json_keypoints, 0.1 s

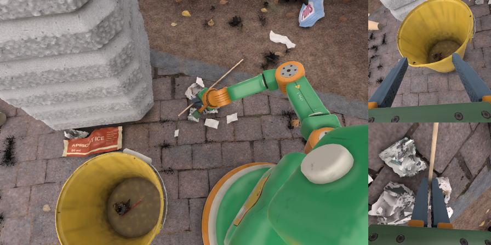R 473 -242 30, 52 -6 -85, 84 -14 52, 4. L 256 328 364, 67 -39 -63, -68 -68 -29, 80. Camera 227 98 846, 25 -27 -93, -79 -62 -4
{"right": {"points": [410.2, -235.8, 132.3, 462.7, -240.8, 23.8, 483.1, -244.2, 36.6]}, "left": {"points": [176.4, 374.8, 440.3, 222.6, 293.7, 349.9, 290.1, 361.5, 378.8]}}

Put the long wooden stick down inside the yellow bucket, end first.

{"right": {"points": [409.3, -235.6, 155.2, 462.0, -240.7, 46.9, 481.9, -243.9, 59.3]}, "left": {"points": [176.2, 375.0, 440.0, 222.5, 293.9, 349.6, 290.0, 361.7, 378.7]}}
